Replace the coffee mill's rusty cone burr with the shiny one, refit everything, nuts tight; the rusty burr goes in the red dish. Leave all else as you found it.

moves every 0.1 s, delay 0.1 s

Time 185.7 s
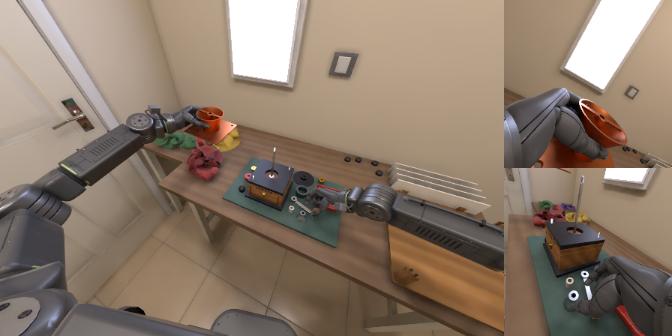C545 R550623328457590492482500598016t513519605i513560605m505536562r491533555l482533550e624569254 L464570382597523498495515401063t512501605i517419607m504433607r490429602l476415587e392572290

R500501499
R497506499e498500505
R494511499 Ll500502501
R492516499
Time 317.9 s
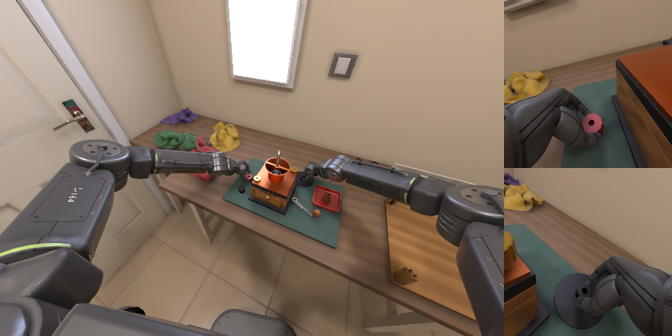C545 R558637375466594506516500599009t513524604i513556605m505537555r492534550l482533545e599566286 L496636374543590493484500401017t513481604i512441605m506464558r492466552l483467547e420562313

hold
Li502515496m500500497r500500498l500500498
Rm500501499r500501499l500501499
hold
R499495498 L500495499t501486496m500499498r500499498l500499499
R500489498 L500489498e503489503
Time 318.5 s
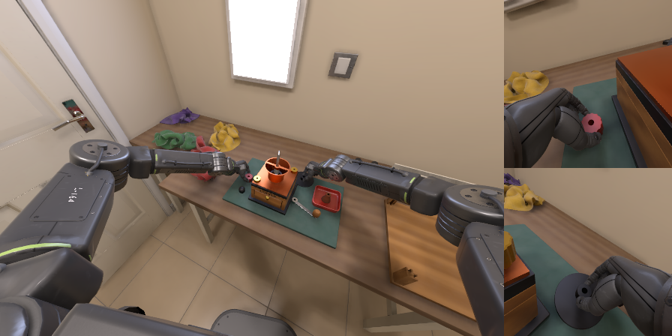C545 R558637375466594505516500599010t513524604i513556605m505538553r492535548l482534544e599566286 L496636374543590493484500401017t513481604i512441605m506463554r492466549l482467545e420562313

R500481498r499501499l500501499e503489500 L500481498e500483502
R501473498e505484499 L500474498e499480501
R503465497 L500465499
R505458495 L500458498t501486497i503515496r499499499l500499499
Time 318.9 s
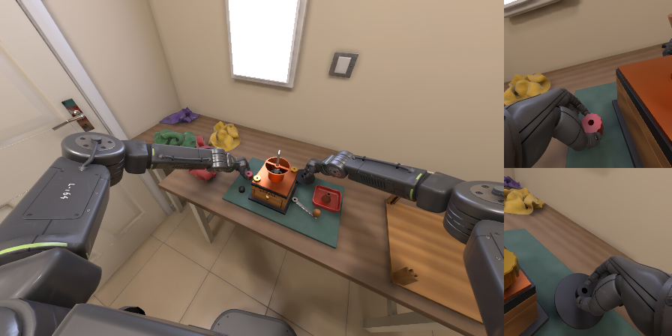C545 R558630375466594506516500599010t513524604i513556605m505538553r491535547l482535543e601560285 L496629374543590493484500401017t513481604i512441605m506463553r492465548l482466544e419555313

R506448494 L498448497
R504440494 L495442495
R501435494e508468493 L493439493e488463490
R497433495 L490441492
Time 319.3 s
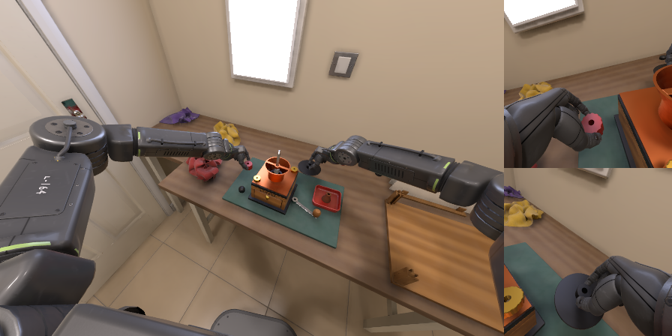C545 R560612374466594506516500599010t513524604i513556605m505538553r491536547l482535543e606551282 L495612374543590494484501401017t513482604i513441605m506463553r491464547l482465543e415544311

R495432496 L490446491
R492434495 L490452492
R485442492 L492460493
R475453488e494475500 L493466494
